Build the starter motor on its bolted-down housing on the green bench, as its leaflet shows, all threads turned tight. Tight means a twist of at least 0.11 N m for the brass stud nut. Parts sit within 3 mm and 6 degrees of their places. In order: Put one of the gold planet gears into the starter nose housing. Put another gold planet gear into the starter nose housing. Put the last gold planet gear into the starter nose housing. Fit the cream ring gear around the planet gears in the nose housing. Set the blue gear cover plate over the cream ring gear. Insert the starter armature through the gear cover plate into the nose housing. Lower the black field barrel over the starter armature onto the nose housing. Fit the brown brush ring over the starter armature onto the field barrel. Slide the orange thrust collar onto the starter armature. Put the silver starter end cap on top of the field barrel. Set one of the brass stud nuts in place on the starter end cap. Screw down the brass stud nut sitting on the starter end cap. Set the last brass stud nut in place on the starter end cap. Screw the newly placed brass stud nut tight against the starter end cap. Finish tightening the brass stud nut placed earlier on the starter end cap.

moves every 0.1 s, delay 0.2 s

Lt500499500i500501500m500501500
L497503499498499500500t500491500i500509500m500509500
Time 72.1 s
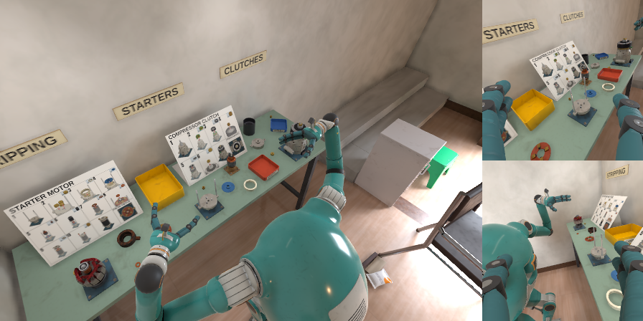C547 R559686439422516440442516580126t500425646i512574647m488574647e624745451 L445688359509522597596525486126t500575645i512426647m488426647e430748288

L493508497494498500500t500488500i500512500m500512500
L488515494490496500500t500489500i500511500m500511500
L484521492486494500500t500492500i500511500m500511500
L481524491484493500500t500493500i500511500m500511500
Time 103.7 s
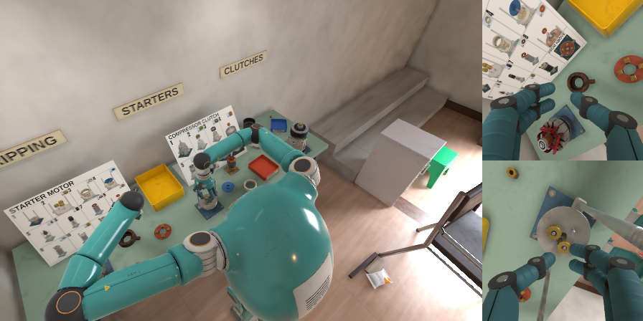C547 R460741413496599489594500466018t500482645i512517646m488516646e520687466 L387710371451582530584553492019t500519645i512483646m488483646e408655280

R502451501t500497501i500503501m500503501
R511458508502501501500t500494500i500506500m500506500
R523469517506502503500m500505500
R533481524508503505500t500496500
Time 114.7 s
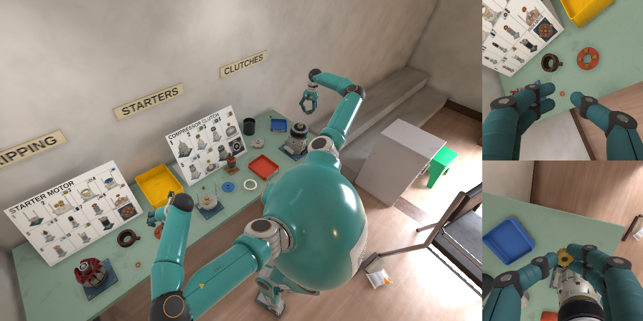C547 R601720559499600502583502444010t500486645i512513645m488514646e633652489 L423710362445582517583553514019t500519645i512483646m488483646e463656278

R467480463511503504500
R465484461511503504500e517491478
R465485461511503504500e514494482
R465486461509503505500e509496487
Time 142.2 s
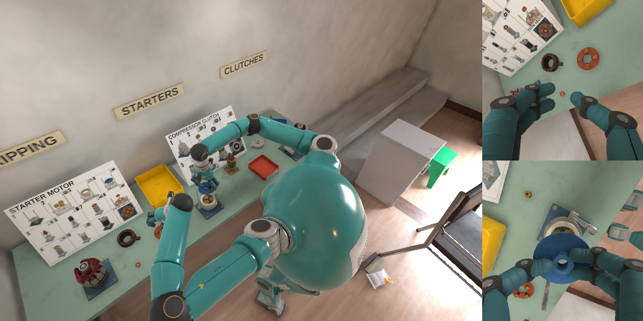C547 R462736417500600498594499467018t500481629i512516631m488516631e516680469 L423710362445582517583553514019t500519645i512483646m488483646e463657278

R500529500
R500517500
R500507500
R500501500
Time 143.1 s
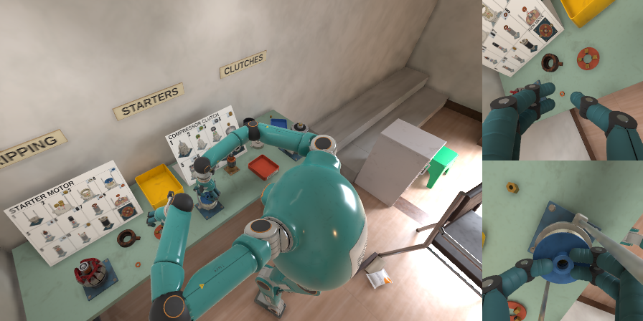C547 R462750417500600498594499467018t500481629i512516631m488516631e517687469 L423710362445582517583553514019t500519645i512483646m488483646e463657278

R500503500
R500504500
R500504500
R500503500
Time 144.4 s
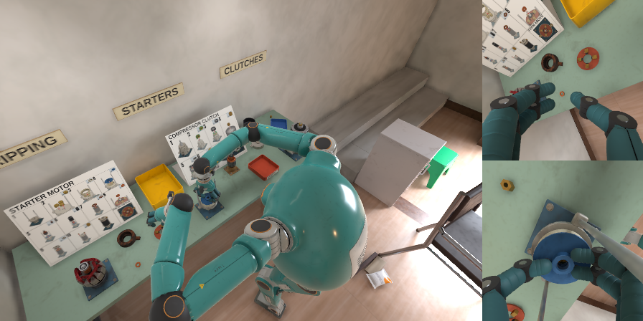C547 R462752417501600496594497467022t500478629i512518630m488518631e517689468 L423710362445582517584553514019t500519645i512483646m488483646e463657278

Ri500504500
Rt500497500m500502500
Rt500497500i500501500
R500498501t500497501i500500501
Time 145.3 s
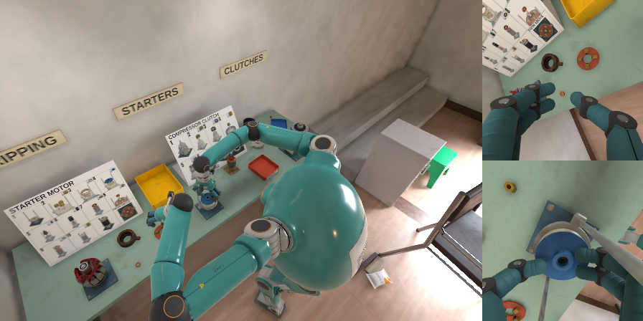C547 R462747417501600496594497467031t500474629i512522631m488522631e517685469 L423710362445582517583553514019t500519645i512483646m488483646e463657278

R500452500
R500451500500500499500
R500458500
R500468500
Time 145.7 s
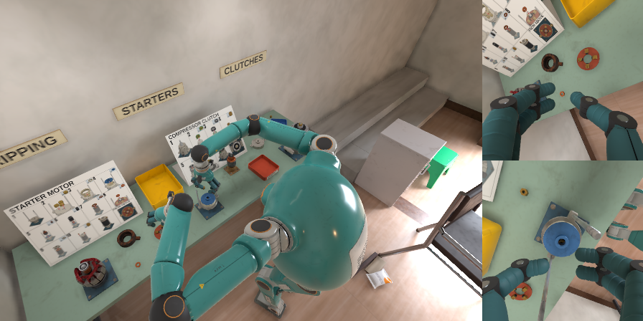C547 R462728417501600497594498467029t500476629i512522631m488523630e516674469 L423710362445582517583553514019t500519645i512483646m488483646e463656278

R500480500
hold
R500499500
R500500500
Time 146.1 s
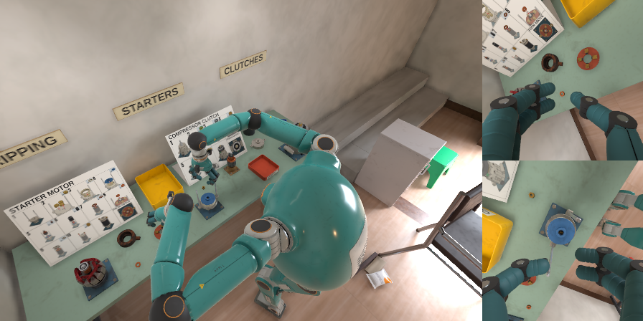C547 R462716417502600497594497467029t500476629i512522631m488523630e516669468 L423710362445582517583553514019t500519645i512483646m488483646e463657278

hold
Rt500498503i500502502m500502503
Rt500489510i500513510m500512511
Rt500469517i500532516m500531516
Rt500459514i500540513m500539513
Rt500463506i500534506m500533506
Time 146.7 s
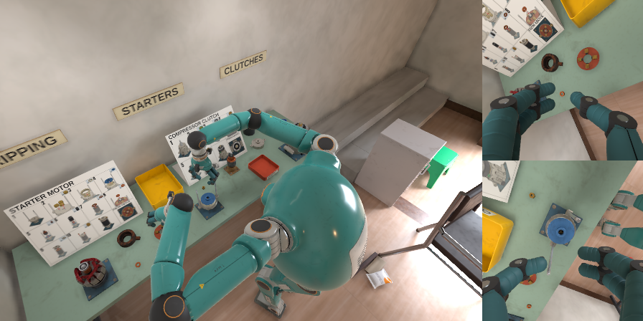C547 R462716417502600497594497467055t500464640i512536642m488536642e516669468 L423710362445582517583553514019t500519645i512483646m488483646e463657278

hold
Rt500490498i500511499m500511499
Ri500506499m500506499
hold
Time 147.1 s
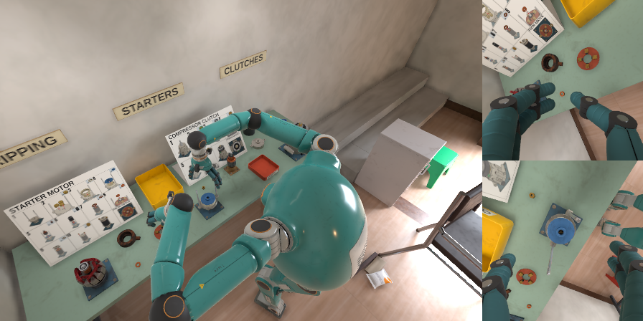C547 R462716417502600497594497467126t500427646i512571648m488570648e516669468 L423710362445582517583553514019t500519645i512483646m488483646e463657278

R500497500t500508499i500492499m500492499
R500491500t500512500i500488500m500489500
R501483502500499501500t500511499i500490499m500489499
R503477505500496503500t500509499i500490499m500489499
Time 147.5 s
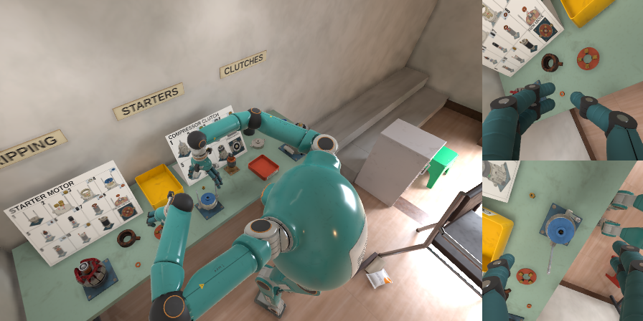C547 R462714417502600497594497467115t500433646i512566647m488566647e516668467 L423710362445582517583553514019t500519645i512483646m488483646e463657278

R507480510501492505500t500506500i500489500m500489500
R511490515502488507500t500506500i500488500m500488500
R512498518502485508500t500506500i500488500m500487500
R513501519503484509500t500507500i500490500m500495500
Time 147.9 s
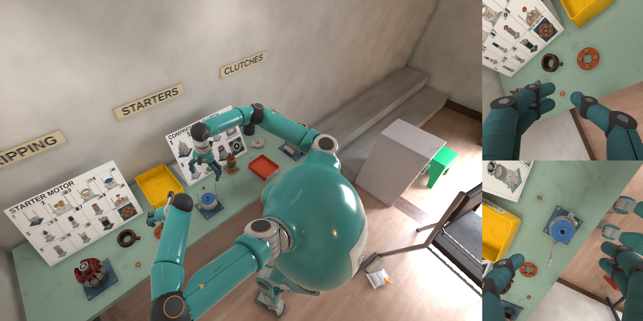C547 R465707421495600498598505478093t500442646i512553647m488552647e520664473 L423710362445582517583553514019t500519645i512483646m488483646e463656278

R513502519504484509500t500507500i500495500m500495500
R513502518504485508500t500508500i500496500m500497500
R513502518504485508500t500499500i500499500m500499500
R513502518505485508500t500501500i500495500m500496500
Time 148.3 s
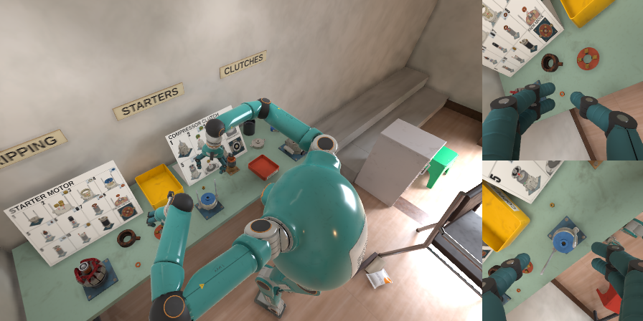C547 R471707429482598501598518503076t500451646i512544647m488544647e529665484 L423710362445582517584553514019t500519645i512483646m488483646e463656278

R513502519506485508500t500501500i500499500m500498500
R513502519506484508500t500505500
R513502519506485507500t500501500
R513501519506485507500t500504500i500497500m500497500
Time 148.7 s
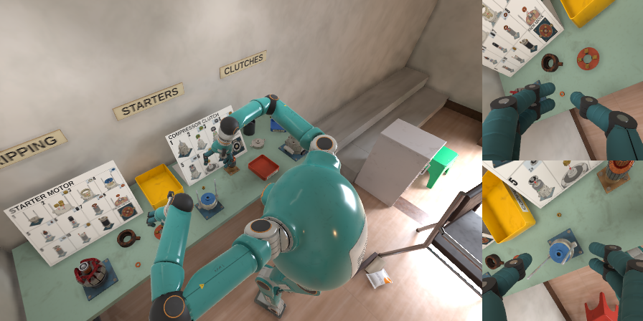C547 R477708438467594503590530531071t500453646i512542647m488542647e540667493 L423710362445582517584553514019t500519645i512483646m488483646e464656278

R514501520507485507500i500501500m500501500
R514501520507484506500i500499500m500498500e532499517
R514503520507484505500i500502500m500501500
R514505521507484505500i500501500
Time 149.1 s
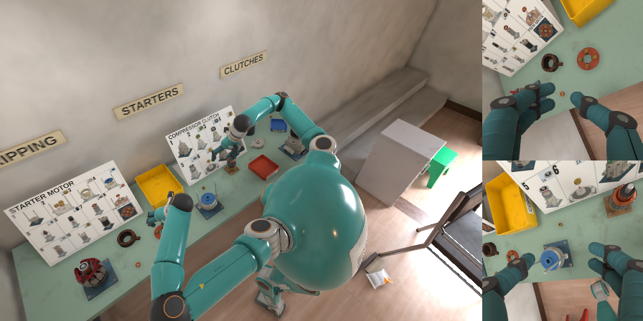C547 R482708446458591504579534551068t500456646i512541647m488541647e553667501 L423710362445582517583553514019t500519645i512483646m488483646e464656278

R514508521507485505500
R513510520508485506500
R513514520509485507500
R514515520509486507500
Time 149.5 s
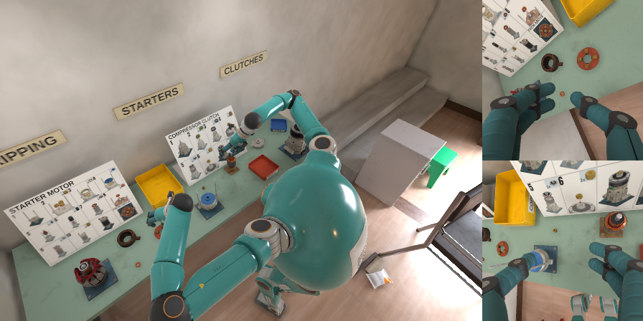C547 R488711454449586503561533572068t500456646i512542647m488542647e568670507 L423710362445582517584553514019t500519645i512483646m488483646e463656278

R514516520510487507500
R513517519510487507500
R512517518510488506500
R512515516510489506500
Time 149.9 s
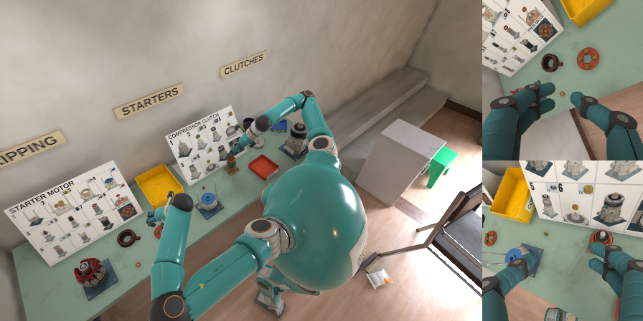C547 R495719464439579504538526589068t500456646i512542647m488542647e586672509 L423710362445582517584553514019t500519645i512483646m488483646e463656278

R511515514509490505500e530509499
R508512511507492504500e523527499
R506509509505495504500e520538499
R506508509504496503500e518537497
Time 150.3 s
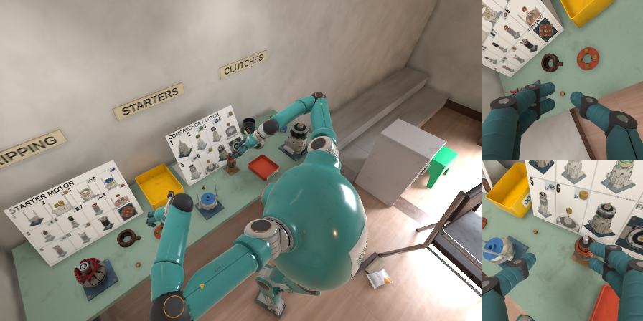C547 R499724468433574504525517595068t500456646i512542647m488542647e599678509 L423710362445582517584553514019t500519645i512483646m488483646e463656278

R506509509505496502500e518529497
R507509510506495503500e520520494
R509515513508493505500e527510492
R511520516510492506500e530500491
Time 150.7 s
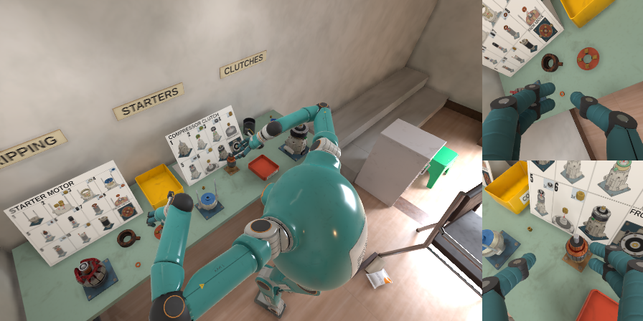C547 R501727472429570505517511598068t500456646i512542647m488542647e607690507 L423710362445582517583553514019t500519645i512483646m488483646e463656278

R509523512508493504500
R505521506505496503500
R502513503
hold
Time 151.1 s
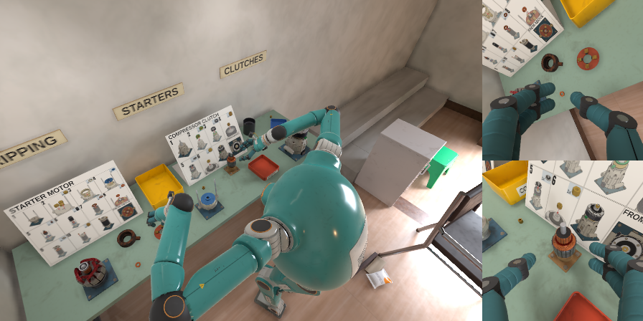C547 R505736477424565505507500600068t500456646i512542647m488542647e617692503 L423710362445582517583553514019t500519645i512483646m488483646e463656278

R500500500
hold
R499502500
R494507500
R488513501
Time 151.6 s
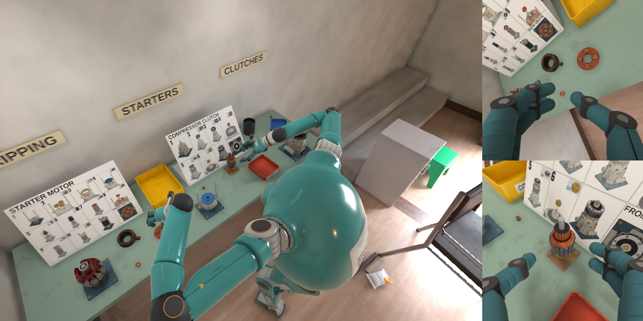C547 R505737477424564505507500600068t500456646i512542647m488542647e618693503 L423710362445582517583553514019t500519645i512483646m488483646e463656278

R481520502
R477525502501500500500
R477522501
R482517500
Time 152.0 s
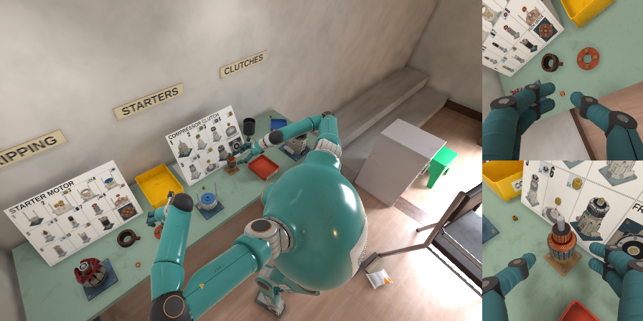C547 R498744478424564506507500600068t500456646i512542647m488542647e611705503 L423710362445582517583553514019t500519645i512483646m488483646e463656278

R487512500
R491508501
hold
hold
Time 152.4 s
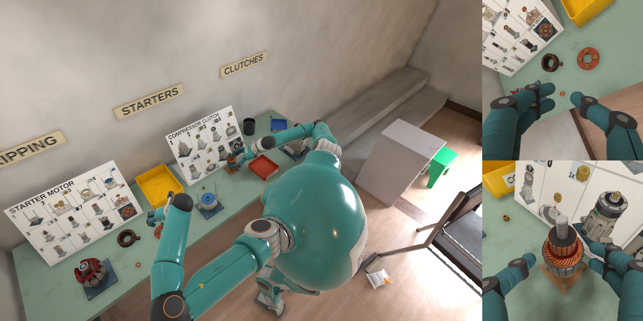C547 R491751479424564506507499600068t500456646i512542647m488542647e605712502 L423710362445582517583553514019t500519645i512483646m488483646e463656278

Ri500499500m500499500
Rt500509500i500491500m500491500
Rt500512500i500488500m500488500
Rt500512500i500488500m500488500
Rt500508500i500493500m500493500
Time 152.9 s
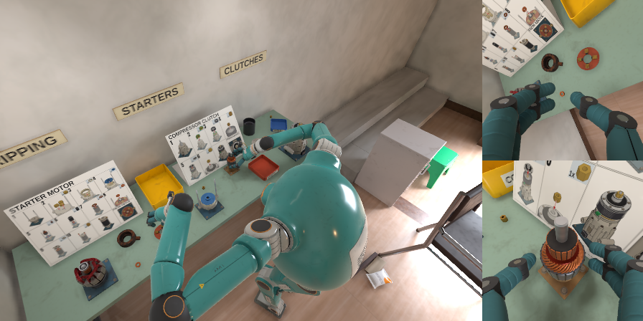C547 R490751479423564506507499600060t500461646i512538647m488538647e605713502 L423710362445582517583553514019t500519645i512483646m488483646e463656278

Rt500508498i500494499m500494499
Rt500518495i500486497m500487497
Rt500527490i500479494m500480494
Rm500480494
Rt500528490i500477493m500478494
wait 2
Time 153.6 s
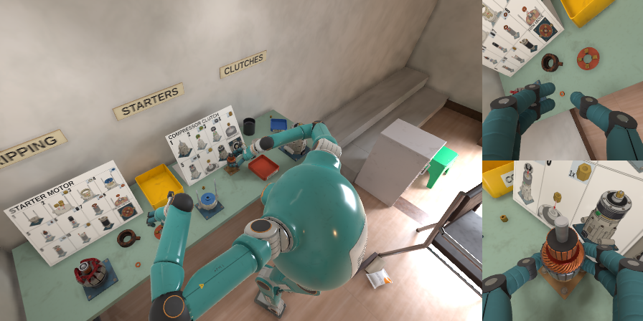C547 R490751479424564506507499600044t500469645i512531647m488530646e605713502 L423710362445582517583553514019t500519645i512483646m488483646e463656278

R500493500
R500486500
R499473500
R499464499500499501500
R498453493500498501500
